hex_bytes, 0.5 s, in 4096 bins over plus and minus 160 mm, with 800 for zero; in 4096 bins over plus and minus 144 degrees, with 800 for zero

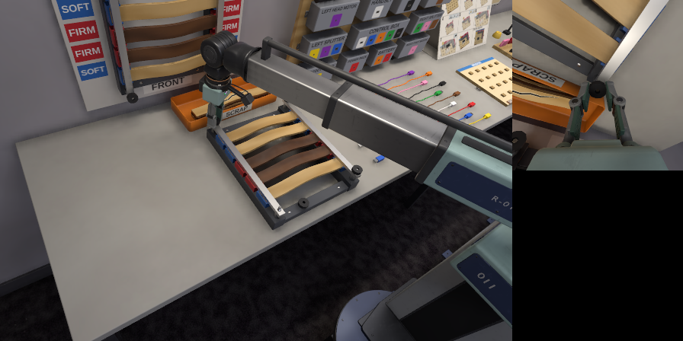R -24 674 732, 0 100 0, -41 0 -91, 27. Base. Camera 1517, 11 77 63, 99 -14 0

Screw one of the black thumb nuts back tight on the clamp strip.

7FE7FC8017FF7FF6D99B8800800800
